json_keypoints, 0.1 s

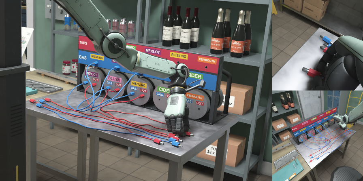R 498 -385 1, 10 -28 -95, -99 -12 -7, 3, tips 22 39 129, 24 71 131, 8 52 89, -13 49 79. Base. Camera -860 -985 558, 82 51 -25, 54 -84 7
{"arm": {"points": [485.5, -350.6, 115.1, 509.1, -383.4, 1.6, 486.0, -386.1, -0.1], "thumb": [22.2, 39.0, 128.8], "index": [24.4, 70.9, 131.0], "middle": [8.2, 52.0, 89.2], "ring": [-13.4, 48.6, 79.4]}, "base": [0.0, 0.0, 0.000]}

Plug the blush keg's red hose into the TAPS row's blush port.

{"arm": {"points": [485.5, -350.6, 115.0, 508.4, -383.4, 1.4, 486.8, -386.0, -0.1], "thumb": [22.2, 39.1, 127.8], "index": [24.5, 68.9, 130.0], "middle": [8.1, 52.2, 89.0], "ring": [-13.4, 48.6, 79.3]}, "base": [0.2, 0.0, -0.001]}
